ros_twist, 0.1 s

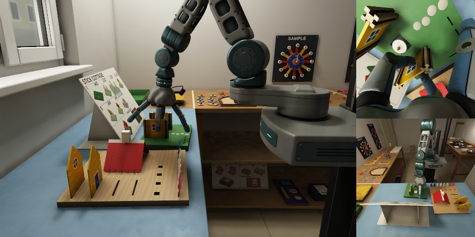R 526 -153 70, 15 0 -99, 2 100 0, 12, tips 0 -15 157, 112 0 148, 0 15 157, -114 0 146. Base. Camera 376 774 382, 8 -95 -29, -100 -8 -1

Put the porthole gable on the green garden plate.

twist: {linear: {x: 0.002, y: -0.001, z: 0.130}, angular: {x: 0.00, y: 0.00, z: 0.00}}
gripper: {position: 0.013}
thumb: {thumb_x: 0.000, thumb_y: 0.000, thumb_z: 0.000}
index: {index_x: 0.023, index_y: 0.000, index_z: -0.017}
middle: {middle_x: 0.000, middle_y: 0.000, middle_z: 0.000}
ring: {ring_x: -0.006, ring_y: 0.000, ring_z: -0.017}
cmd_vel: {linear: {x: 0.000, y: 0.000}, angular: {z: 0.00}}
